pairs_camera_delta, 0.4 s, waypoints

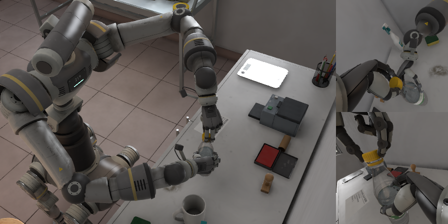R 140 157 1223, 13 -22 97, 99 7 -12, 51, tips 12 7 105, 17 70 106, 4 72 105, -10 70 102, -23 68 92. L 135 81 1146, 4 70 71, -18 -69 70, 23, tips 14 -22 104, 21 -57 105, 5 -57 105, -9 -36 47, -18 -35 43. Camera 1093, -3 -70 -71

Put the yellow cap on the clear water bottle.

R: position x=+0 y=+1 z=+1 rotation rx=+0.0 ry=-0.3 rz=+0.2 grip=-15 thumb thumb_x=+2 thumb_y=+29 thumb_z=-6 index index_x=-1 index_y=-16 index_z=-2 middle middle_x=+0 middle_y=-8 middle_z=-1 ring ring_x=+1 ring_y=-4 ring_z=-1 little little_x=+0 little_y=+0 little_z=+0 | L: position x=+1 y=+1 z=+2 rotation rx=+1.7 ry=+28.4 rz=+28.9 grip=-15 thumb thumb_x=+2 thumb_y=-29 thumb_z=-11 index index_x=-3 index_y=+16 index_z=-6 middle middle_x=+0 middle_y=+14 middle_z=-5 ring ring_x=+0 ring_y=+0 ring_z=+0 little little_x=+0 little_y=+0 little_z=+0
